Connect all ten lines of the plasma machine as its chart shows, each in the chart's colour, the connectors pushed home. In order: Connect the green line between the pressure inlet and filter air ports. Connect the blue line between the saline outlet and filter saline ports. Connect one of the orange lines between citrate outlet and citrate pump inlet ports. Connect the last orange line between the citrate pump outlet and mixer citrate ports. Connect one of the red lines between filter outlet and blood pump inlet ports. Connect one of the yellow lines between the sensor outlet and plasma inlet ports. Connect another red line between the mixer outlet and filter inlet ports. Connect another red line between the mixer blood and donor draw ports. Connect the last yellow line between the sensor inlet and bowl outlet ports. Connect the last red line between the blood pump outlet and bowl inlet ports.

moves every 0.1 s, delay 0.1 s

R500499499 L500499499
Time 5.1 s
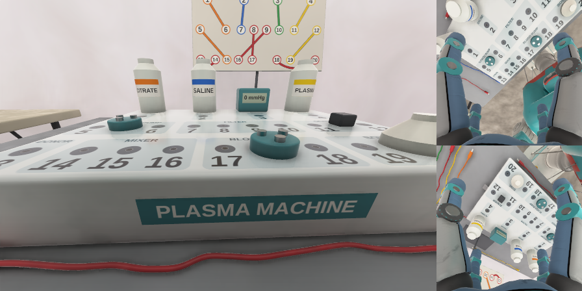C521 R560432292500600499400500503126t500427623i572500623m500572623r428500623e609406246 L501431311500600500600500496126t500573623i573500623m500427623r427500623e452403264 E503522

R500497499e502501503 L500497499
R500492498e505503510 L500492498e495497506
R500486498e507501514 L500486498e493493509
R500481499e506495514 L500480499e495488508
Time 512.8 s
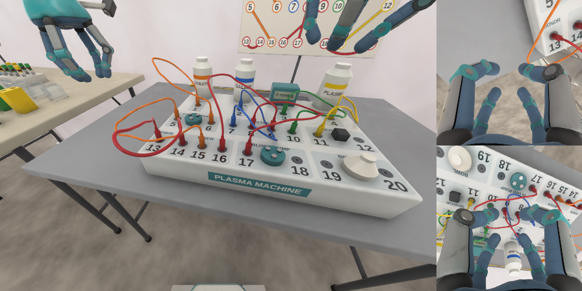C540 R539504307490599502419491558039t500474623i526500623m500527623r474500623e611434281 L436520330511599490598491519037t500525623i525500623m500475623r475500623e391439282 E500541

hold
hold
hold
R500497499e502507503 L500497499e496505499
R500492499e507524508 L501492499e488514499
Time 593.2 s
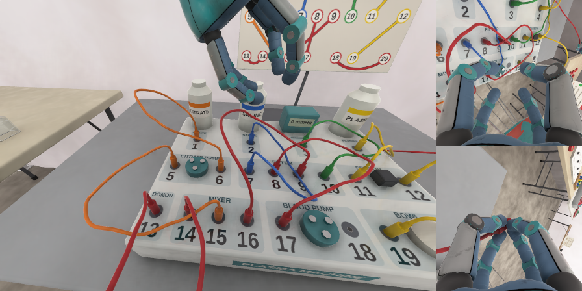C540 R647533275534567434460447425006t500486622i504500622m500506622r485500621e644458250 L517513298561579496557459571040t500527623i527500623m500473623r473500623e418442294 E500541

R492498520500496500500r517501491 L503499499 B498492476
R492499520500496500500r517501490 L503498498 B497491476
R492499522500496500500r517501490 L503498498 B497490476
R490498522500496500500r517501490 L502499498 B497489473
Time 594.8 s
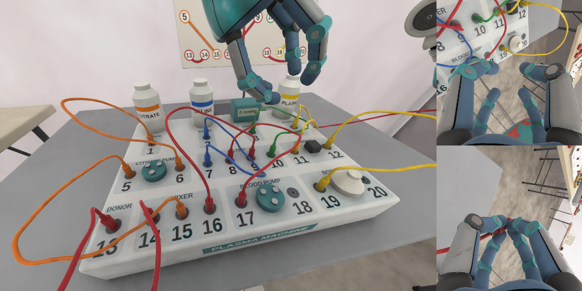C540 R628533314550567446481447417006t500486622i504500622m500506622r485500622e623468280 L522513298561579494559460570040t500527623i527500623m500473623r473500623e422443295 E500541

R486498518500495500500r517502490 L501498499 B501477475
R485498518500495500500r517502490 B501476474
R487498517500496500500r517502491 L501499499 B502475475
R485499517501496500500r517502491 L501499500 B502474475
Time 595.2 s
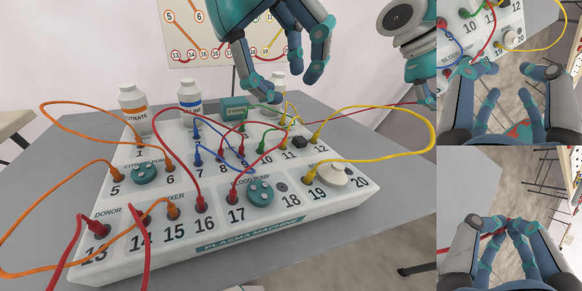C540 R622533323554567449487447417006t500486622i504500622m500506622r485500622e615470286 L522513298561579494559460570040t500527623i527500623m500473623r473500623e423443295 E500541

R488499514501497500500r517502490 B503473479
R485499516500496500500r517502490 L499499500500499500500 B503473480
R487498514500496499500r517502490 B503472483
R485498515500496500500r517502490 L498498499501498500500 B503471486
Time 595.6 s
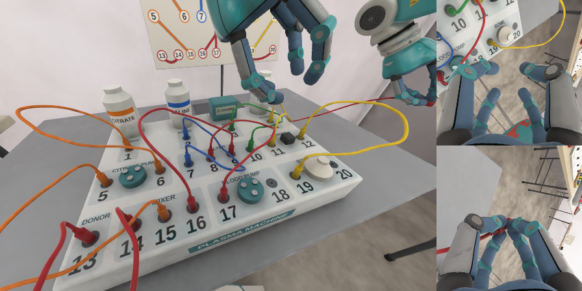C540 R616533331557567452491447416006t500486622i504500622m500506622r485500622e606472291 L522513298561579495558460570040t500527623i527500623m500473623r473500623e423443295 E500541

R488498512500497500500r517502490 B503471485
R489499510500497500500r517502490 L500499499 B503470488
R490498509500497500500r517502491 B503469489
R491498508501497500500r517502491 L499499499500499500500 B503469491
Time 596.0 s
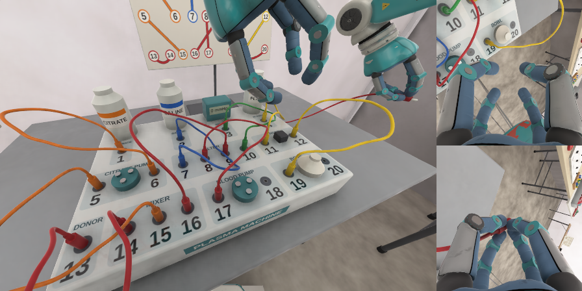C540 R610533337559567455496447416006t500486622i504500622m500506622r485500622e598473294 L522513298561579496557459571040t500527623i527500623m500473623r473500623e423442294 E500541

R492498507r517502490 L499498499 B503468493
R493498505500499500500r517502490 L499498499 B503468494
R494499504500498500500r517502490 B503468496
R495499503r517502490 L498499500500499500500 B504468497
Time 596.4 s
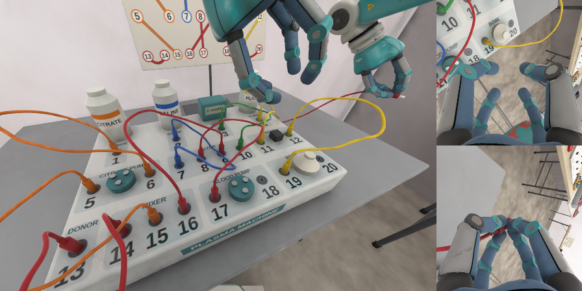C540 R606533340561567457499447415006t500486622i504500622m500506622r485500622e592474296 L522513299561579497556459572040t500527623i527500623m500473623r473500623e423441294 E500541

R497498502500499500500r517502490 L498499499
R497498502500499500500r517502490 L498499499500499500500
R494498504500499500500r517502490 L496499500500498500500
R495498503500499500500r517502491
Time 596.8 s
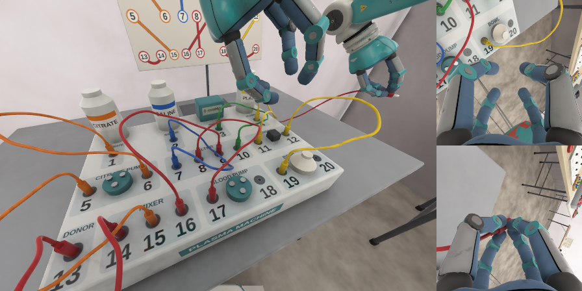C540 R605533342561567458500447415006t500486622i504500622m500506622r485500621e589475297 L521513299561579497555459573040t500527623i527500623m500473623r473500623e423441294 E500541

R499499499r517502491 L499498499500500500500
R502499497r517502490 L501498499
R503499497r517502490 L502499499
Rr517502490
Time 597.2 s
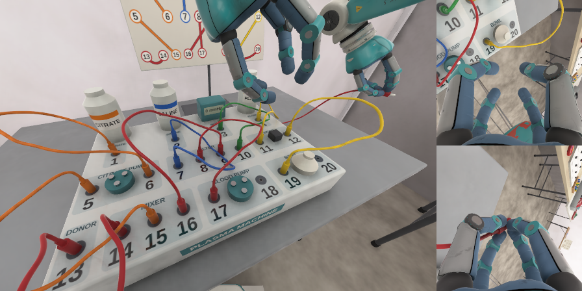C540 R604533342562567459501447415006t500486622i504500622m500506622r485500622e588475297 L520513299561579498555459573040t500527623i527500623m500473623r473500623e422440294 E500541

R501499498500501500500r517502490 L501499499500501500500
Rr517502490 L500498499
R500498499500500500500r517502490 L500499499500500500500 B500500500
R499496500r517502490 L499499499500499500500
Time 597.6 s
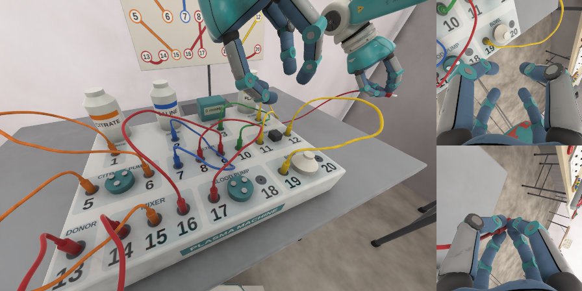C540 R604533342561567458500447415006t500486622i504500622m500506622r485500622e589475297 L521513299561579497555459573040t500527623i527500623m500473623r473500623e422441294 E500541

R502489497r517502490 L497497494501497501500
R497480501500499501500r517502490 L491496495500494503500t500501500i501500500m500499500r499500500
R497466502500498501500r517502490e505471501 L485496491500491505500
R499453499501498502500r517502490e508456499 L482495485500489506500
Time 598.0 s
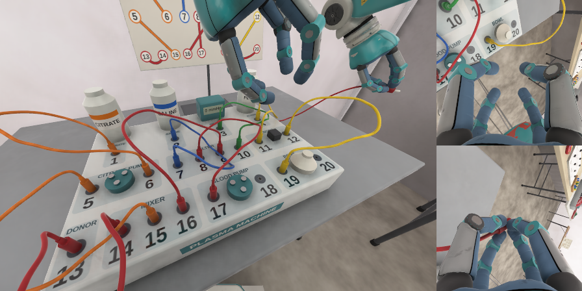C540 R604529342561567458501447415006t500486622i504500622m500506622r485500621e589473297 L519513298560580500553460575041t500527623i527500623m500473623r473500623e423436292 E500541

R502445495501499504500r517502490e508450495 L481496480500487508500
R502445496500498506500r517502490e507453492 L480498481500486509500
R501448499500497507500r517502490e504457491 L480499484499486508500
R501450499501496508500r517502491e504459489 L482498486499487507500
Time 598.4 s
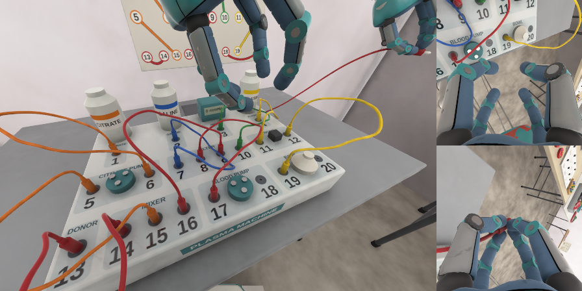C540 R604508342559571461507447415006t500486622i504500622m500506622r485500621e593452295 L510512291550586511542465584042t500528623i527500623m500472623r472500623e426422286 E500541

R501452497502495510500r517502491e506463488 L487498488500491505500
R501455496501495512500r517502490 L493498491500494503500
R500456498501494513500r517502490
R499456498501493515500r517502490e506477487 L499499499
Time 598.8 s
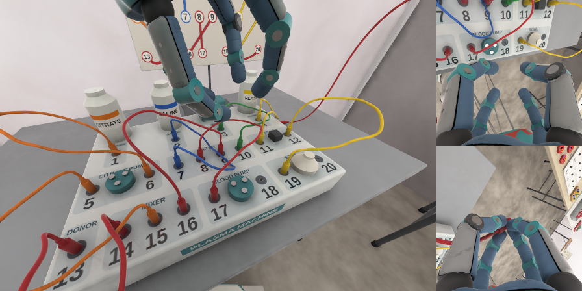C540 R604487342550579466520451415006t500486622i504500622m500506622r485500622e596436290 L504512287541590517531469590042t500528623i527500623m500472623r472500623e426419284 E500541

R497455496502492516500r517502490e505475485
R493455493502492516500r517503490
R489455490502492516500r517503490e503479486
R486457489502491516500r517503490e501478486
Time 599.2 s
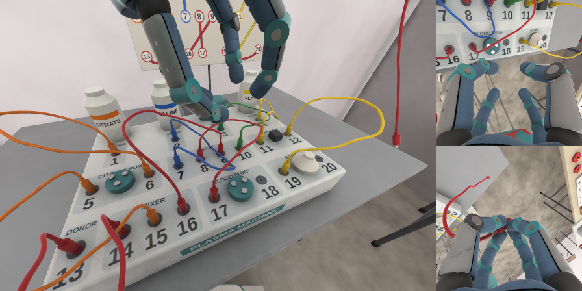C540 R602468341534590473541460418006t500486622i504500622m500506622r485500622e598426284 L504512286541590517531469590042t500528623i527500623m500472623r472500623e426419284 E500541

R482456487502491516500r517503490e498478486
R479457485502492517500r517503490e495477485
R476460482502492517500r517503490e494476483
R472465480502492516500r517503490e497477481
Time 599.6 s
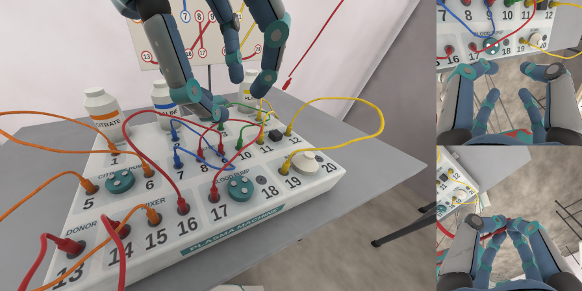C540 R594450336513597479560475424006t500486622i504500622m500506622r485500621e598416277 L504512286541590517531469590042t500528623i527500623m500472623r472500623e426419284 E500541

R468477478501492516500r517503491e506483480
R464487476501492516500r517503491e515489479
R461495474502492517500r517503490e520493478
R459498472502492517500t499512493i479500485m500479485r519503489e521495479
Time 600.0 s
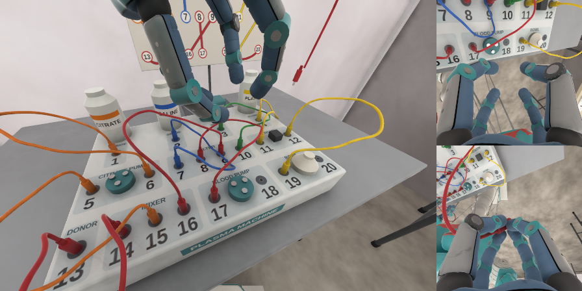C540 R580440326492598481573493432006t500486622i504500622m500506622r485500622e600409269 L504512286541590517531469590042t500528623i527500623m500472623r472500623e426419284 E500541

R458499472502492517500t499514491i477500482m500476482r522503486e519498483
R459498473502492517500t499516490i474500479m500474480r524502484e516500486
R463499475501492516500r524502484
R467499478502492515500t499515491r524503484
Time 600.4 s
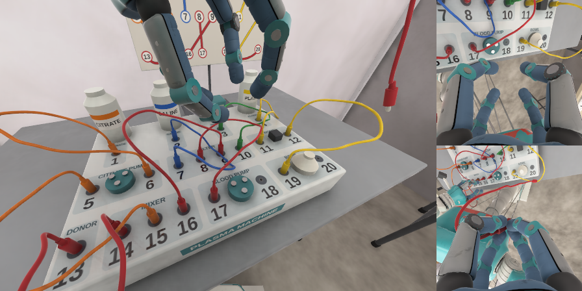C540 R561439314470593481580514441005t500487621i504500622m500506622r486500621e608407260 L504512286541590517531469590042t500528623i527500623m500472623r472500623e426419284 E500541

R470499480502493514500t499512493i478500483m500478483r520503487
R473499482501494512500t499510494i481500486m500480486r518503489
R477499485501495511500t499509495i482500487m500481487r517503490
R480499488501495509500t499510495r517503491
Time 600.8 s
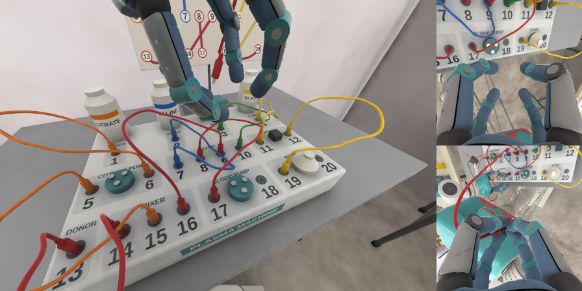C540 R547439305454586479581531450006t500487622i504500622m500506622r486500621e613409258 L504512286541590517531469590042t500528623i527500623m500472623r472500623e426419284 E500541

R484499489501496507500t499510495r516503491
R487500491501497506500t499510494r516503490
R491504494500498505500t499510494r517503490e503500498
R495509495500499503500t499510494r517503490e503501499
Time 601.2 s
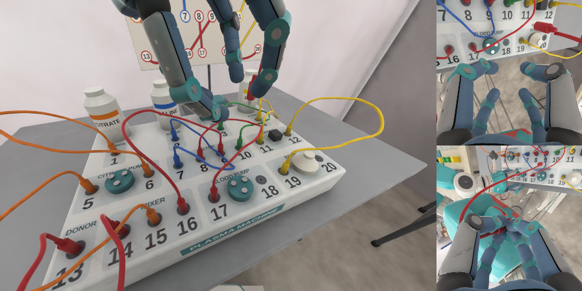C540 R540439301445580477580541456006t500486622i504500622m500506622r485500621e615410257 L504512286541590517531469590042t500528623i527500623m500472623r472500623e426419284 E500541

R498516497t499510495r517503491e505504500
R499520499t499510495r517503491
R500518500t499510495r517503491
R500512499t499510494r517503490
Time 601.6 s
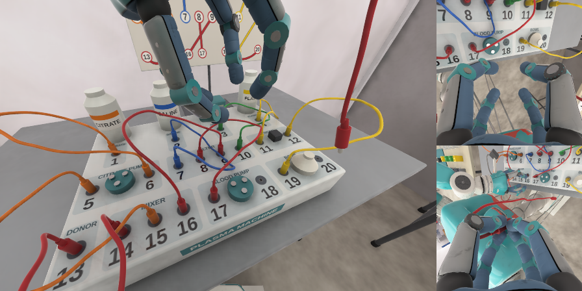C540 R538446300443579476579543456006t500486622i504500622m500506622r485500621e616412257 L504512286541590517531469590042t500528623i527500623m500472623r472500623e426419284 E500541

R500505499t499510494r517503490
Rt499510494r517503490
Rt499510495r517503490
Rt499510495r517503490
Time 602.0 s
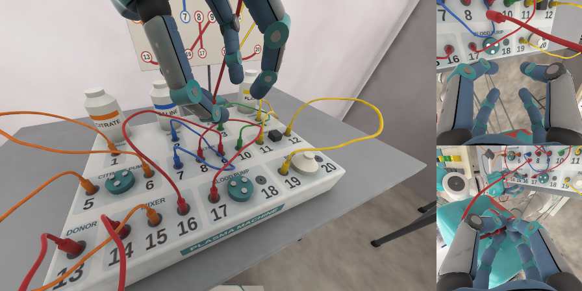C540 R538450300443579476579543456006t500486622i504500622m500506622r485500621e617413258 L504512286541590517531469590042t500528623i527500623m500472623r472500623e426419284 E500541

Rt499510495r517503490
Rt499510494r517503490
Rt499510494r517503490
Rt499510494r517503490
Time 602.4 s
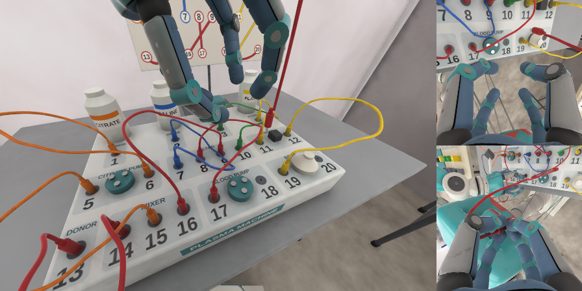C540 R538450300443579476579543456006t500486622i504500622m500506622r485500621e617413258 L504512286541590517531469590042t500528623i527500623m500472623r472500623e426419284 E500541

Rt499510495r517503490
Rt499510495r517503490
Rt499510495r517503490
Rt499510494r517503490
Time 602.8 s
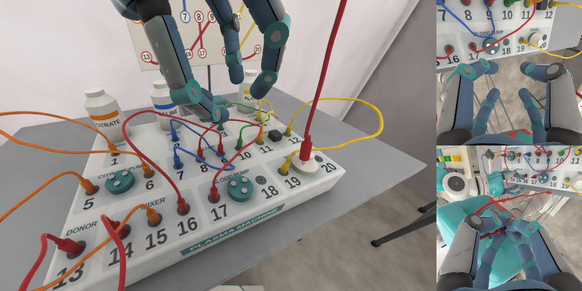C540 R538450300443579476579543456006t500486622i504500622m500506622r485500621e617413258 L504512286541590517531469590042t500528623i527500623m500472623r472500623e426419284 E500541

Rt499510494r517503490
Rt499510494r517503490
Rt499510495r517503490
Rt499510495r517503490
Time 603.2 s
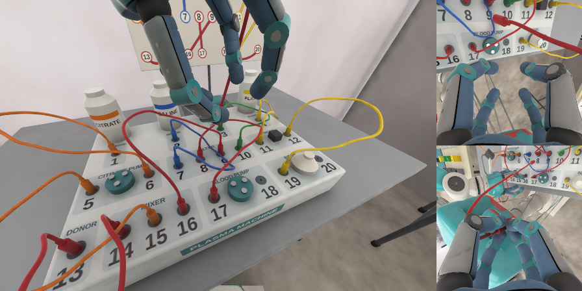C540 R538450300443579476579543456006t500486622i504500622m500506622r485500621e617413258 L504512286541590517531469590042t500528623i527500623m500472623r472500623e426419284 E500541

Rt499510495r517503490
Rr517503490
Rt499510494r517503490
Rt499510494r517503490
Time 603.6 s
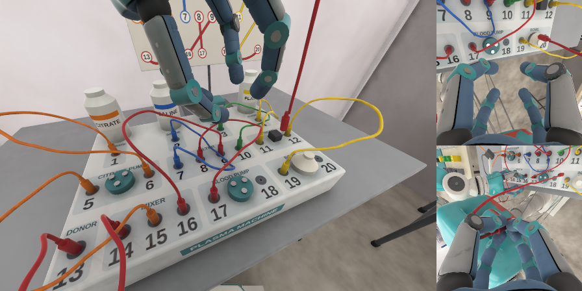C540 R538450300443579476579543456006t500486622i504500622m500506622r485500621e617413258 L504512286541590517531469590042t500528623i527500623m500472623r472500623e426419284 E500541

Rt499510494r517503490
Rt499510495r517503490
Rt499510495r517503490
Rt499510495r517504490
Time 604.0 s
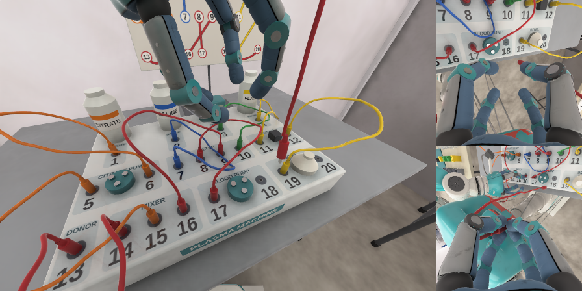C540 R538450300443579476579543456006t500486622i504500622m500506622r485500621e617413258 L504512286541590517531469590042t500528623i527500623m500472623r472500623e426419284 E500541

Rr517504490
Rt499510494r517504490
Rt499510494r517504490
Rt499510494r517504490
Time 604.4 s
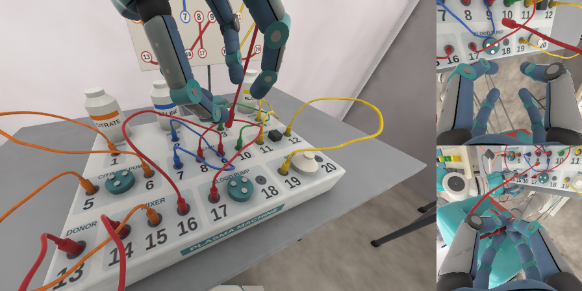C540 R538450300443579476579543456006t500486622i504500622m500506622r485500621e617413258 L504512286541590517531469590042t500528623i527500623m500472623r472500623e426419284 E500541

Rt499510495r517504490
Rt499510495r517504490
Rt499510495r517504490
Rt499510495r517504490
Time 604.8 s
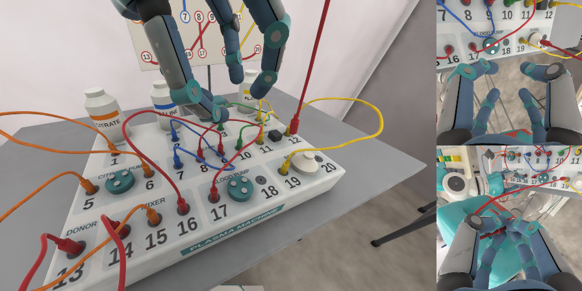C540 R538450300443579476579543456006t500486622i504500622m500506622r485500621e617413258 L504512286541590517531469590042t500528623i527500623m500472623r472500623e426419284 E500541

Rt499510494r517504490
Rt499510494r517504490
Rt499510494r517504490
Rt499510495r517504490
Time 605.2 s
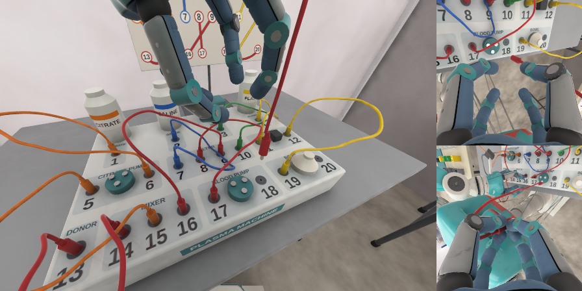C540 R538450300443579476579543456006t500486622i504500622m500506622r485500621e617413258 L504512286541590517531469590042t500528623i527500623m500472623r472500623e426419284 E500541

Rt499510495r517504490
Rt499510495r517504490
Rt499510495r517504490
Rt499510494r517504490
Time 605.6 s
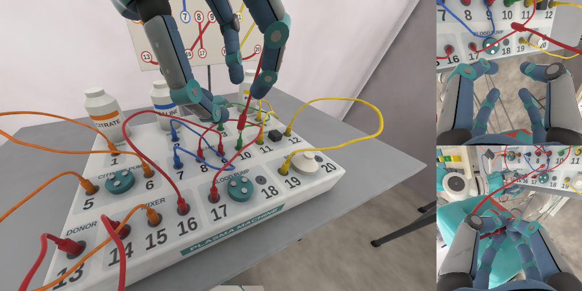C540 R538450300443579476579543456006t500486622i504500622m500506622r485500621e617413258 L504512286541590517531469590042t500528623i527500623m500472623r472500623e426419284 E500541

Rt499510494r517504490
Rt499510494r517504490
Rt499510495r517504490
Rt499510495r517504490
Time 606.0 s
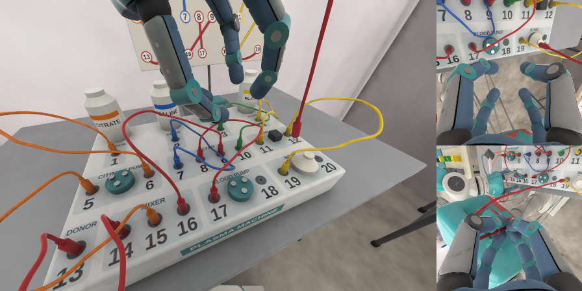C540 R538450300443579476579543456006t500486622i504500622m500506622r485500621e617413258 L504512286541590517531469590042t500528623i527500623m500472623r472500623e426419284 E500541

Rt499510495r517504490
Rt499510495r517504490
Rt499510494r517504490
Rt499510494r517504490
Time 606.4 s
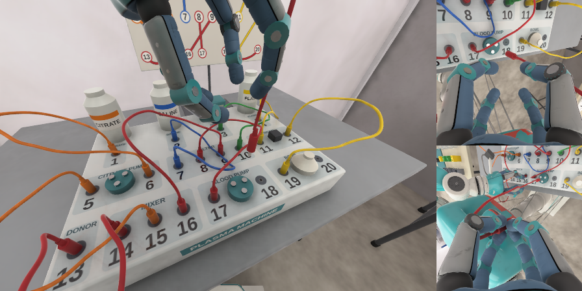C540 R538450300443579476579543456006t500486622i504500622m500506622r486500621e617413258 L504512286541590517531469590042t500528623i527500623m500472623r472500623e426419284 E500541

Rt499510494r517504490
Rt499510495r517504490
Rt499510495r517504490
Rt499510495r517504490
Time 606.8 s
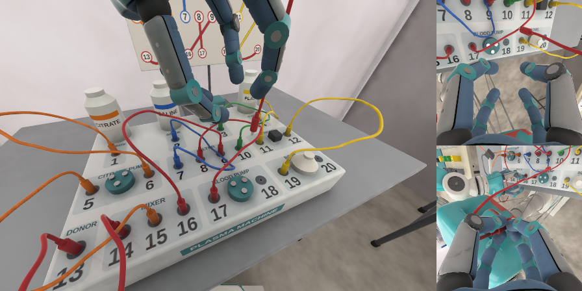C540 R538450300443579476579543456006t500486622i504500622m500506622r485500621e617413258 L504512286541590517531469590042t500528623i527500623m500472623r472500623e426419284 E500541

Rt499510495r517504490
Rt499510495r517504490
Rt499510494r517504490
Rt499510494r517504490
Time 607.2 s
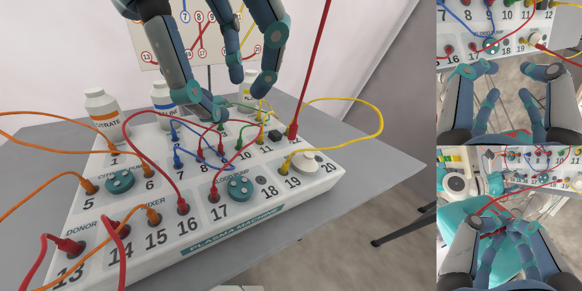C540 R538450300443579476579543456006t500486622i504500622m500506622r486500621e617413258 L504512286541590517531469590042t500528623i527500623m500472623r472500623e426419284 E500541

Rt499510494r517504490
Rt499510495r517504490
Rt499510495r517504490
Rt499510495r517504490
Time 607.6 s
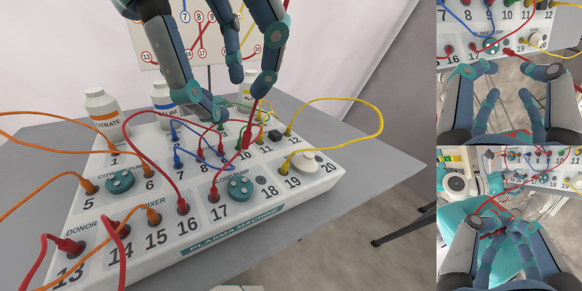C540 R538450300443579476579543456006t500486622i504500622m500506622r485500621e617413258 L504512286541590517531469590042t500528623i527500623m500472623r472500623e426419284 E500541

Rt499510495r517504490
Rt499510494r517504490
Rt499510494r517504490
Rt499510494r517504490
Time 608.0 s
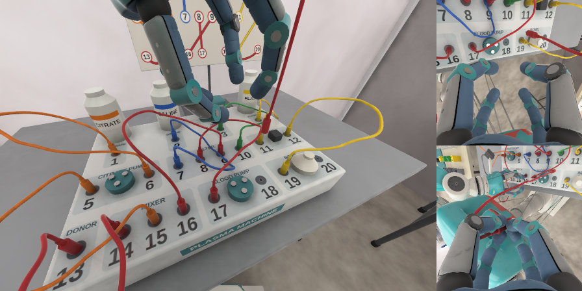C540 R538450300443579476579543456006t500486622i504500622m500506622r486500621e617413258 L504512286541590517531469590042t500528623i527500623m500472623r472500623e426419284 E500541

Rt499510495r517504490
Rt499510495r517504490
Rt499510495r517504490
Rt499510495r517504490
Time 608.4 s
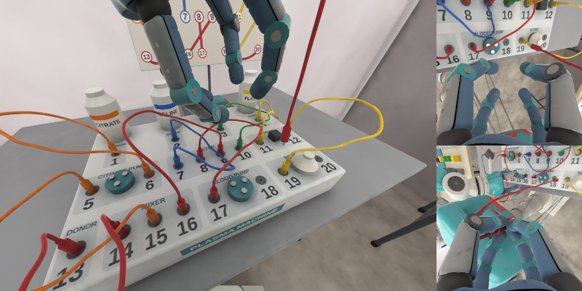C540 R538450300443579476579543456006t500486622i504500622m500506622r486500621e617413258 L504512286541590517531469590042t500528623i527500623m500472623r472500623e426419284 E500541

Rt499510495r517504490
Rt499510494r517504490
Rt499510494r517504490
Rt499510494r517504490
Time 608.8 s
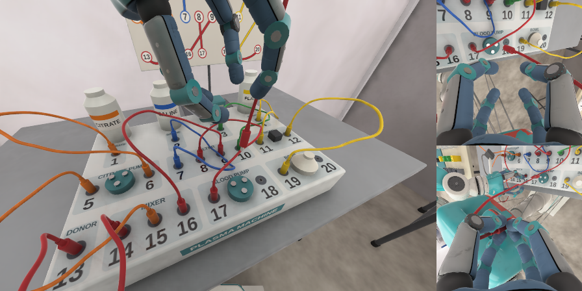C540 R538450300443579476579543456006t500486622i504500622m500506622r486500621e617413258 L504512286541590517531469590042t500528623i527500623m500472623r472500623e426419284 E500541

Rt499510495r517504490
Rt499510495r517504490
Rt499510495r517504490
Rt499510495r517504490
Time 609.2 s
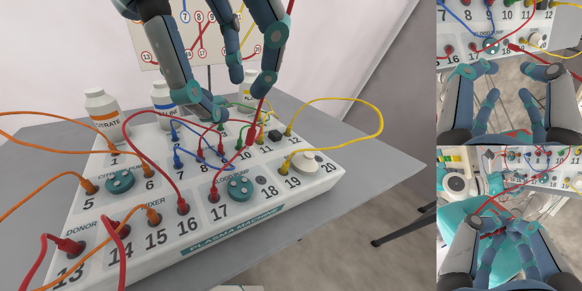C540 R538450300443579476579543456006t500486622i504500622m500506622r486500621e617413258 L504512286541590517531469590042t500528623i527500623m500472623r472500623e426419284 E500541

Rt499510495r517504490
Rt499510494r517504490
Rt499510494r517504490
Rt499510494r517504490
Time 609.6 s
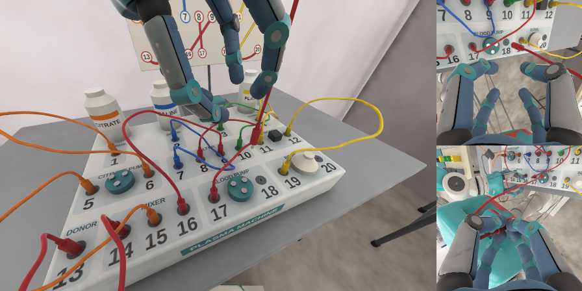C540 R538450300443579476579543456006t500486622i504500622m500506622r486500621e617413258 L504512286541590517531469590042t500528623i527500623m500472623r472500623e426419284 E500541

Rt499510495r517504490
Rt499510495r517504490
Rt499510495r517504490
Rt499510495r517504490
